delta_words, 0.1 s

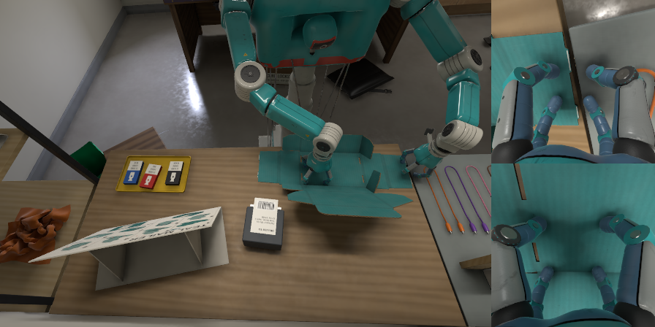R 198 795 431, 0 100 0, 66 0 -75, 79, tips 0 -47 123, 47 0 123, 0 45 123, -47 0 123. L 537 795 441, -14 99 8, 84 8 53, 45, tips 0 29 123, 29 0 123, 0 -29 123, -28 0 122. Base. Camera 810, -6 85 52, 100 7 0

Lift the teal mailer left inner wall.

R left 1 down 10 away 2 tipaway 1 open 1t500500500i500500501m500501500r503500501 L left 9 down 2 away 1 tipaway 1 open 1t500501500i499500499m500500500r497500502 B500500500
